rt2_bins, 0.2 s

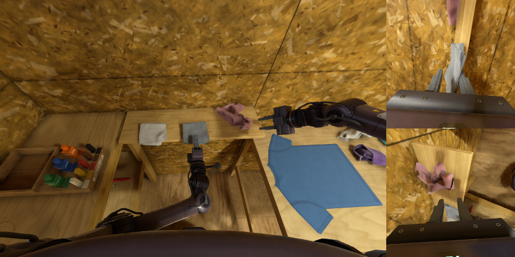R 570 -314 1112, 44 51 -74, -83 -9 -56, 30. L 546 -16 1014, 100 5 0, 0 0 -100, 36. Base. Head 0 52. Camera 131 -3 1635, 62 0 -79, 0 -100 0

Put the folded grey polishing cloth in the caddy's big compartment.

0 128 128 128 128 128 128 187 128 128 132 128 128 128 171 128 128 128 128 128
